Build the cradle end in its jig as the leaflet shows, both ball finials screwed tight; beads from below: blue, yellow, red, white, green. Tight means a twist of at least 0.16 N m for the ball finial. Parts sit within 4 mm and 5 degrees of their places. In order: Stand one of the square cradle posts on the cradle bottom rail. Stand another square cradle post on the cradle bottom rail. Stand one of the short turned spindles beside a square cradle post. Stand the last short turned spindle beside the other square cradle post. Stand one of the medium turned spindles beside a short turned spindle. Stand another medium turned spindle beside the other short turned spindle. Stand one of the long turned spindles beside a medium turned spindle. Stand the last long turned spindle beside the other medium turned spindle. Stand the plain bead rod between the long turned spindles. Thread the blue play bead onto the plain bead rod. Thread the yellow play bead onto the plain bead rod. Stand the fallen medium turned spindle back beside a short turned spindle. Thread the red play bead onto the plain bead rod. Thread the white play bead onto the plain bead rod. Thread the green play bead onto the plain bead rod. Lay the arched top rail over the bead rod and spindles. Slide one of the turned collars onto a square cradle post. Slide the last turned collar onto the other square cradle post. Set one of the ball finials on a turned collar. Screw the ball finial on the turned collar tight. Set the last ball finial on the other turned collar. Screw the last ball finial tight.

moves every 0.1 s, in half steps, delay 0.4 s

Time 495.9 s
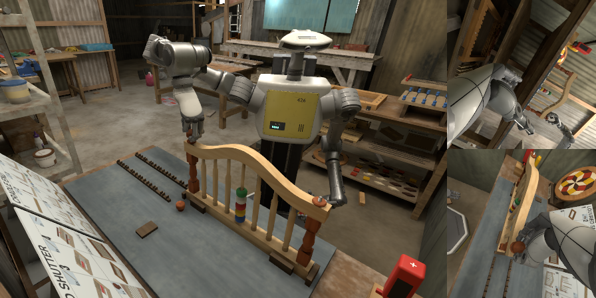C530 R478586428489594533530534411026t515529634i526572635m506572635r489547560e437535513 L604691461439423480538450578104t509510633i525388635m506387635r489387631e660662556

R497500505499606502500t500512497
R499500506499606502500t500512497
R499500506501606503500t500512497
R500500507501606503500t500512497e520472472
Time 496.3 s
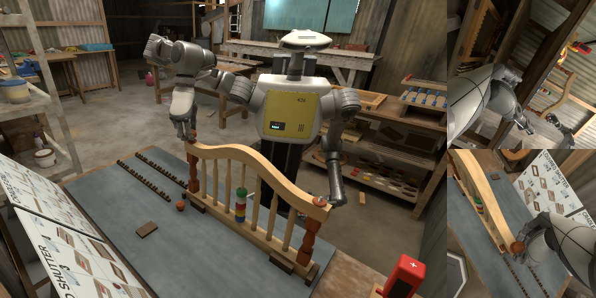C530 R477586428517594531457535417026t515529634i526571635m506571635r489547560e437534513 L604691461439423480538450578104t509510633i525388635m506387635r489387631e660662556

R503500507502602501500t500509498i499496499m500497499
R503500507502576501500t500502500i500499500m500499500
R501500506502546501500t500499500i500502500m500499500
R502500504502524501500t500499500m500499500
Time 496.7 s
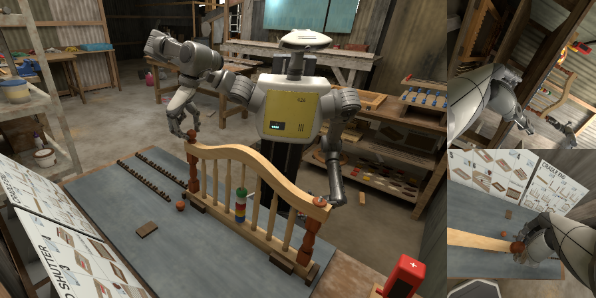C530 R477586428533594509410534473025t515530634i526571635m506572635r489547560e440530509 L604691461439423480538450578104t509510633i525388635m506387635r489387631e660662556

R502500504t500499500i500503500m500500499
Rt500499500i500502500m500501500
Rt500497500i500504500m500503500
Rt499495500i500505500m500505500r500499503
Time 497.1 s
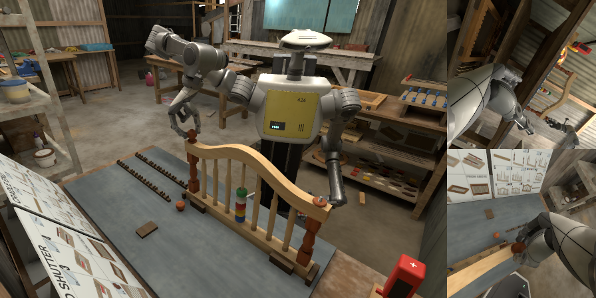C530 R477586428534594495407534511029t515528634i526572635m506573636r489547560e442527506 L604691461439423480538450578104t509510633i525388635m506387635r489387631e660662556

Rt499496500m500505500r500499506
Rt500498500i499502500m500502500r500499506
R503498502501496503500r500499506
R504500500500484507500r500498505
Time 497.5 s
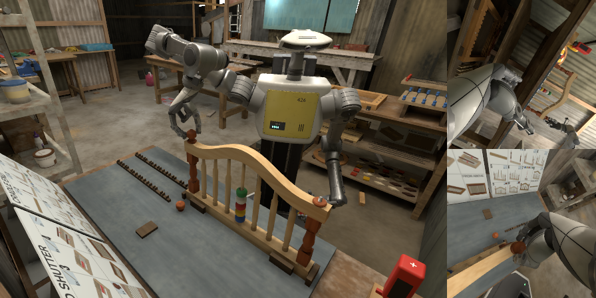C530 R477586428534594496407534512036t514525634i526576635m506576635r489546561e442527506 L604691461439423480538450578104t509510633i525388635m506387635r489387631e660662556

R506500499499466516500t501504500i500498500m500497500r500498504
R507502500497444527500t501506500i500496500m500495500e502498501
R509502501495434530500i500496500m500495500
R508500503494448525500t501505500i500496500m500495500
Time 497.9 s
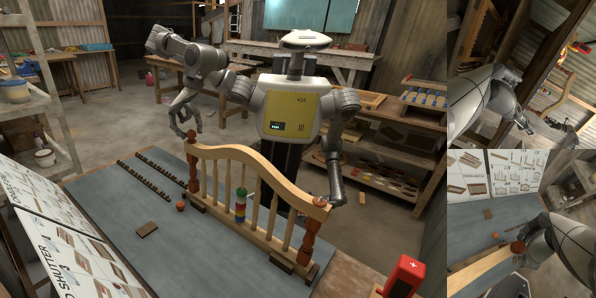C530 R477586428532595498405532507039t514523634i526578635m506579635r489544569e442527505 L604691461439423480538450578104t509510633i525388635m506387635r489387631e660662556

R505500503496470514500t501504500i500496500m500495500
R503500502497488505500t500499500i500496500m501500500
Rt500504499i500499500m500498499
Rt502519495i499493498m500492497r500501498
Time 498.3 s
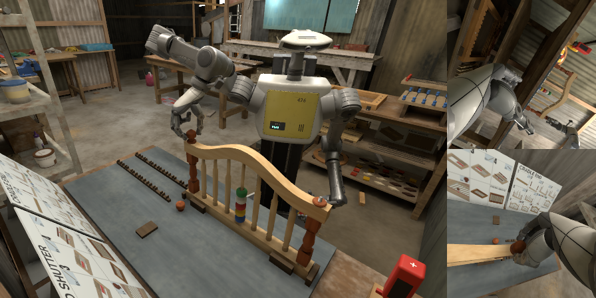C530 R478587428512599504407512466029t515529634i526574635m506573636r489543571e442527506 L604691461439423480538450578104t509510633i525388635m506387635r489387631e660662556

Rt504532489i498487496m499485494r500500497
Rt504535485i498483494m499482492r500500497
R502498501500502500500t503530489i498485496m500484494r500500497
R502498501500506500500t502524492i498487496m500486495r500500497
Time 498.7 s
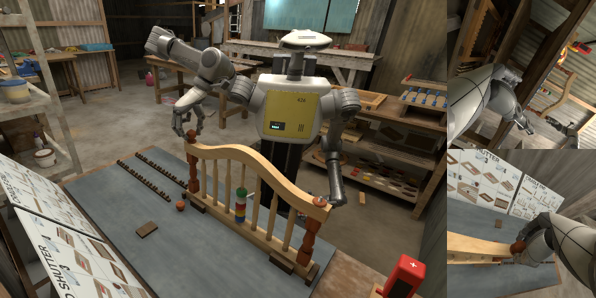C530 R478587428509600504408510461026t515530634i526572635m507572635r489543571e441528507 L604691461439423480538450578104t509510633i525388635m506387635r489387631e660662556

R502498501500514500500t502524492r500500497
R502498501500526500500t502524491r500500497
R501498503500534500500t503528489i497486495m500485494r500501497
R503498502500536500500t503532487i497484495m500484493r500501497
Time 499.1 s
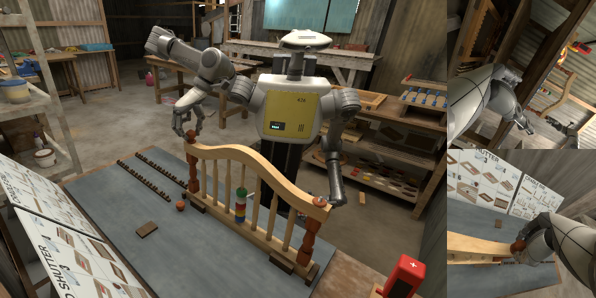C530 R478587428509600504408510463024t515532634i526572635m506572635r489544567e442528506 L604691461439423480538450578104t509510633i525388635m506387635r489387631e660662556

R503498502500536500500t504535485i497483494m500482492e518478478
R502498501500536500500t504535485r500501498
R502498501500536500500t504535485
R502498501500536500500t504535485r500501499
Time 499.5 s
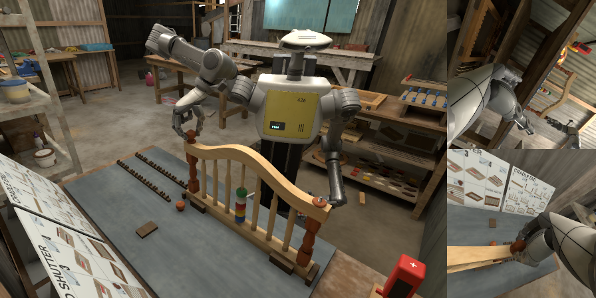C530 R478587428510599501402510485023t515532634i526571635m507571635r489544563e444525502 L604691461439423480538450578104t509510633i525388635m506387635r489387631e660662556

R502498504500536500500t504534485r500501499e522482481
R503498502500538500500t504535485e527474484
R502498501500538500500t504535485e527472484
R502498501500536500500t504534485
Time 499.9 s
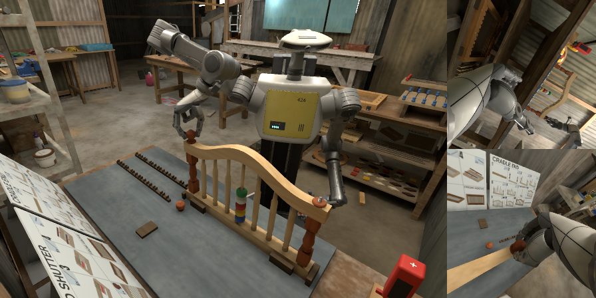C530 R477587428510599498401510511023t516532634i527571635m507571635r489546561e448522498 L604691461439423480538450578104t509510633i525388635m506387635r489387631e660662556

R502498501500536500500t504535485e528474485
R502498501500538500500t504535486e532472487
R502496504500534500500t504535486
R501498503501524498500t504535485
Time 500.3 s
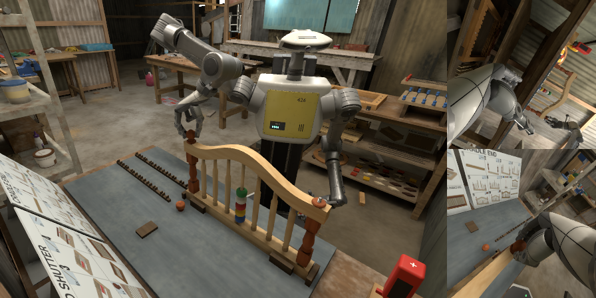C530 R478588428509599495408510537023t516532634i527571635m508571635r489546560e453517494 L604691461439423480538450578104t509510633i525388635m506387635r489387631e660662556

R500498500501514498500t504535485
R502496501500508500500t504535485
Rt504535485
Rt504535485
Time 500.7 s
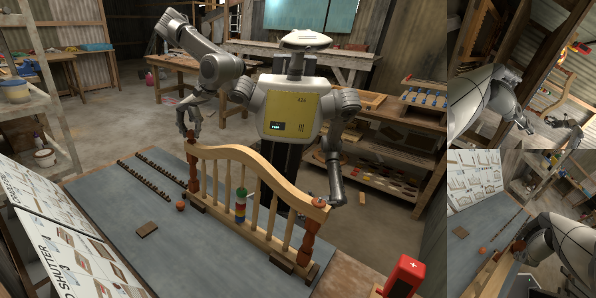C530 R478588428508599494419510557023t515532634i527570635m508572635r489546560e457513492 L604691461439423480538450578104t509510633i525388635m506387635r489387631e660662556

Rt505535485
Rt505535485
Rt505535485
Rt505535485
R501496503t505535485
Rt505535485
Rt505535485
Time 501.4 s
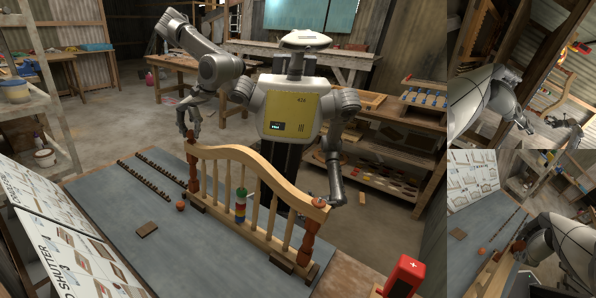C530 R477587428508599494420510559023t515531634i527570635m508572635r489546560e457513492 L604691461439423480538450578104t509510633i525388635m506387635r489387631e660662556

Rt505535485
Rt504531488i497487496m498484494
Rt502513497i499494499m499493498
Rt500499500i500501500m501500500
Rm501501500
R502496501
Rt500501500i500501500m500501500
Rt500499500i500502500m500502500
Rt499494499i500506500m500506499r500499502
Rt499491499i499509500m499508499r500499506
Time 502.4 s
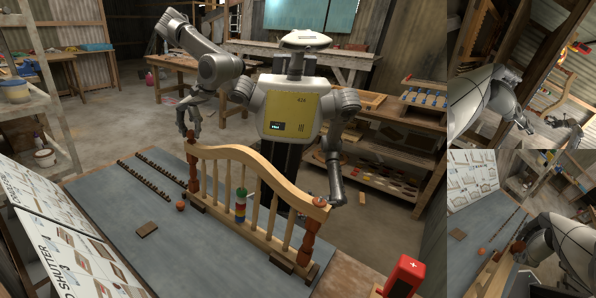C530 R477587428508599494420510560028t515529634i527572635m508574636r489546560e457513492 L604691461439423480538450578104t509510633i525388635m506387635r489387631e660662556

Rt499494500i499506501m499505500r500497507
Ri499502500m499500500r500498507
Ri499499500r500499505
Rt500501500
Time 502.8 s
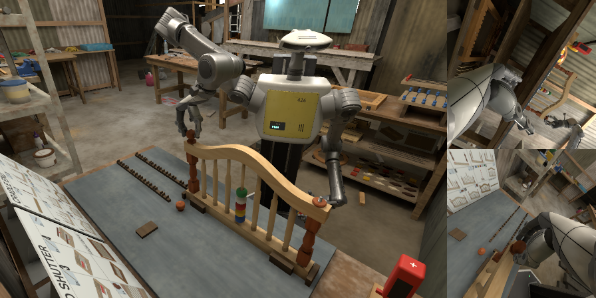C530 R477587428508599494421510560039t514524634i527578635m508579635r489545563e457513492 L604691461439423480538450578104t509510633i525388635m506387635r489387631e660662556

Rr500500502
hold
hold
hold
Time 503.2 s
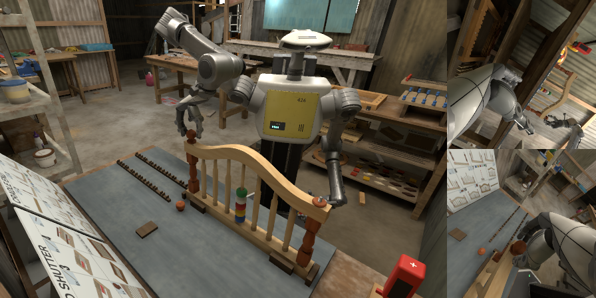C530 R477587428508599494421510560042t514521634i526579635m507580635r489543570e457513492 L604691461439423480538450578104t509510633i525388635m506387635r489387631e660662556

hold
R501500503
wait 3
R502490501
R502480501
R502466501
R502456501500496500500e518476513
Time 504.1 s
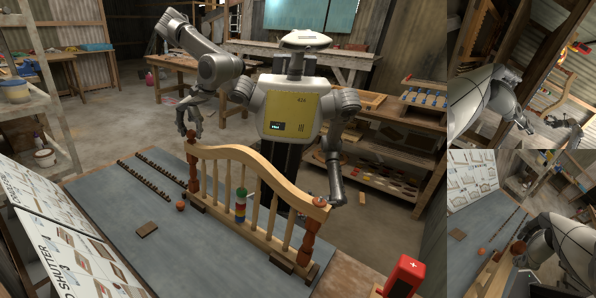C530 R477587428508599494421510560042t514521634i525579635m507580635r489543571e457513492 L604691461439423480538450578104t509510633i525388635m506387635r489387631e660662556

R500460500499488502500e523472517
R500470500499480502500t500501500e511484516
R498484499499474502500t500505499i500498500m500499500
R496492495499468502500t500501500i500499500
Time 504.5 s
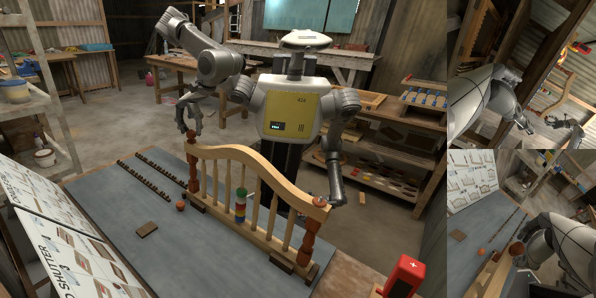C530 R477582428508599494420511560042t514521634i525579635m507580635r489543571e459510494 L604691461439423480538450578104t509510633i525388635m506387635r489387631e660662556

R494496494499464502500
R496496495499462502500i500501500
R498494496497462501500
R498496496497464501500
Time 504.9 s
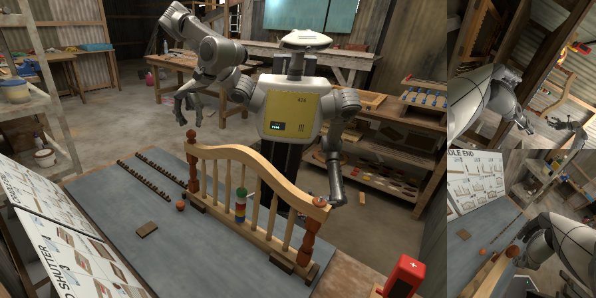C530 R477577428508599494411510545039t514524634i525578635m507579635r489543571e459509497 L604691461439423480538450578104t509510633i525388635m506387635r489387631e660662556

R496496495498464503500
R497496493498464503500
R496496495497464501500
R496496495497464501500e481516523
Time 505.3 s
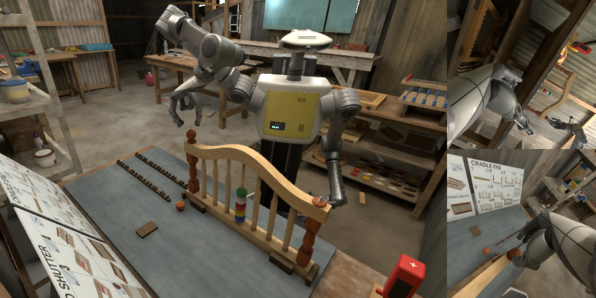C530 R476576426509600496402510518040t514523634i525579635m507579635r489543571e455512501 L604691461439423480538450578104t509510633i525388635m506387635r489387631e660662556

R498496496499464502500
R499494494499464502500
R496496495497464501500
R496496495497462501500
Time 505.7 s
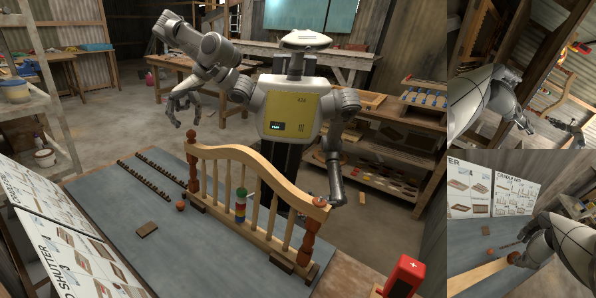C530 R474576424509600497401508491040t514523634i525579635m507579635r489543571e450516505 L604691461439423480538450578104t509510633i525388635m506387635r489387631e660662556

R498496496497464501500
R498496496499464502500
R498494496499464502500
R496494495497464501500
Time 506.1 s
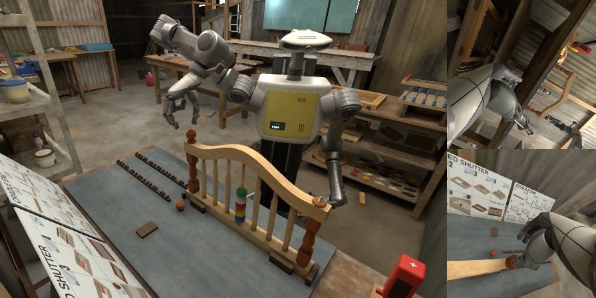C530 R473575423508600499407507463040t514523634i525579635m507579635r489543571e446521510 L604691461439423480538450578104t509510633i525388635m506387635r489387631e660662556

R496496495497464501500e486520526
R498496496497464501500
R499494497497464501500
R498494496499464502500
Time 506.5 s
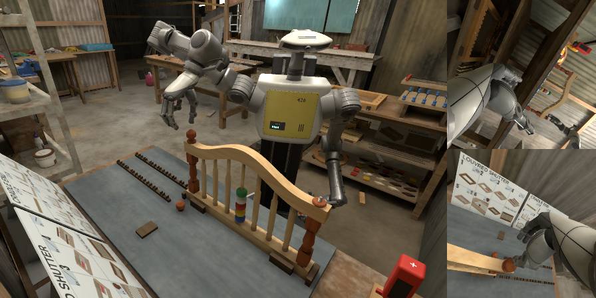C530 R472574422507600500421506439040t514523634i525579635m507579635r489543571e442526515 L604691461439423480538450578104t509510633i525388635m506387635r489387631e660662556

R497496493499464502500
R497496493497464501500
R498494496497464501500
R498494496497464501500
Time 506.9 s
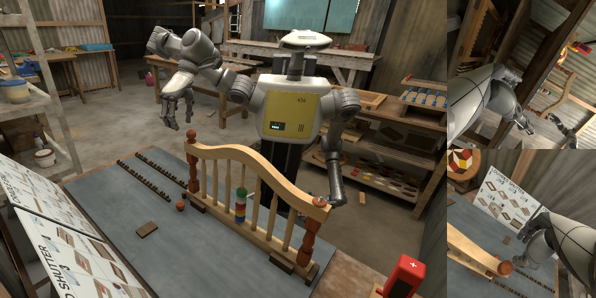C530 R471574420506600501441504419040t514523634i525579635m507579635r489543571e439530519 L604691461439423480538450578104t509510633i525388635m506387635r489387631e660662556

R498494496499464502500
R498496496499464502500
R499496494497464501500
R498494496497464501500
